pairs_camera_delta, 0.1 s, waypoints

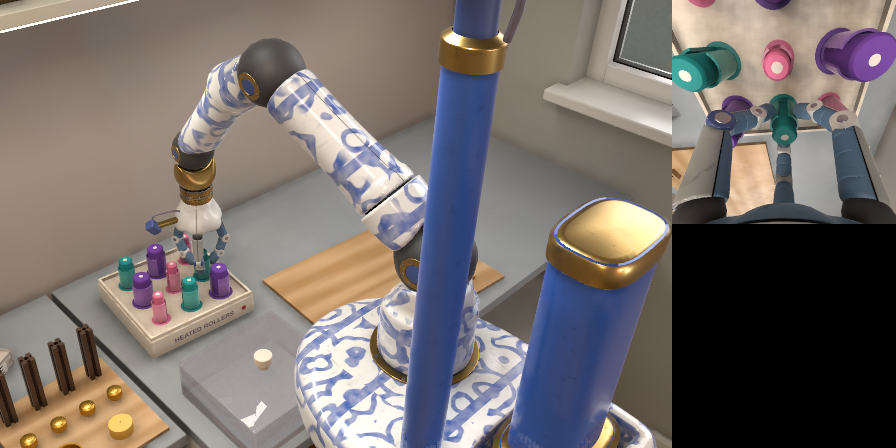R -262 73 1467, -5 82 57, -10 -58 81, 25, tips 0 -20 145, 18 10 145, -19 11 145. Base. Camera 1750, 2 -83 -56

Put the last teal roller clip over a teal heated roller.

position x=+0 y=+0 z=+0 rotation rx=-0.1 ry=+0.0 rz=-0.1 grip=+8 thumb thumb_x=+0 thumb_y=-6 thumb_z=+0 index index_x=+5 index_y=+3 index_z=+0 middle middle_x=-5 middle_y=+3 middle_z=+1 | base forward=+0 left=+0 turn_left=+0.0
